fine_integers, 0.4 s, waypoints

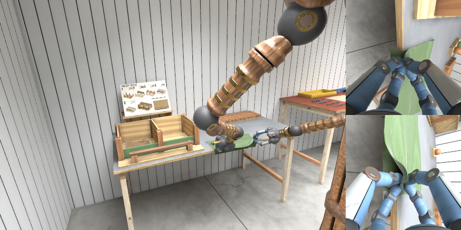R 707 -164 24, 72 56 -41, 69 -59 41, 6, tips 0 -14 174, 12 1 172, 2 11 172, -12 -2 172. L 699 156 25, 72 -1 -70, 50 70 51, 0, tips 0 11 182, 12 -1 183, 0 -6 182, -14 3 175. Base. Camera -406 814 683, 92 -27 -30, -30 -95 -7
70694,-16388,2355,-21622,-13672,-16392,615,0,-1437,17357,1211,61,17186,179,1138,17174,-1213,-183,17192,69920,15585,2468,9215,21897,3797,0,0,1115,18182,1168,-56,18251,-45,-556,18189,-1404,319,17454,0,0,0

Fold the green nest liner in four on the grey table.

70510,-16558,2560,-21620,-13672,-16394,2646,0,-2583,17844,2441,41,17760,49,2526,17751,-2473,50,17775,69921,15587,2469,9274,22005,3759,0,0,-2744,15303,-4002,21,13877,4,4571,14031,1911,14,14840,-12,3,0
